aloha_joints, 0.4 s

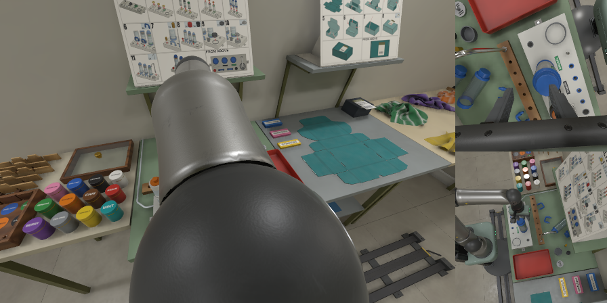R joints 69 -19 68 109 11 74 103, 409 65 245, 7 -12 -99, -95 28 -10, 54. Torso joints 447. Base. Camera 12 127 603, 70 -20 -69, -28 -96 0
[1.200, -0.323, 1.191, 1.902, 0.184, 1.294, 1.800, 0.49, 0.447, 0.000, 0.000, 0.000]

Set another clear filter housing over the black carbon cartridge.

[1.070, -0.252, 1.146, 1.889, 0.039, 1.194, 1.406, 0.49, 0.447, 0.000, 0.000, 0.000]
